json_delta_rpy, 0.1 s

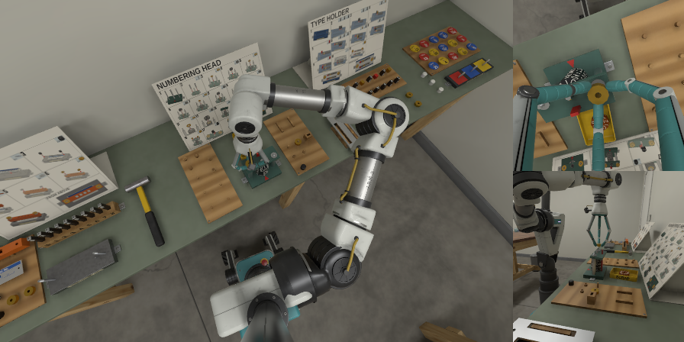R 437 -109 146, 0 0 -100, 66 75 0, 24, tips 0 -18 199, 16 9 199, -17 9 199. Camera 143 -26 868, 34 -12 -93, -35 -94 0

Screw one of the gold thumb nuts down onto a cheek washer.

{"arm": {"position": {"x": 0.0, "y": -0.1, "z": -2.0}, "grip": 0.05}}
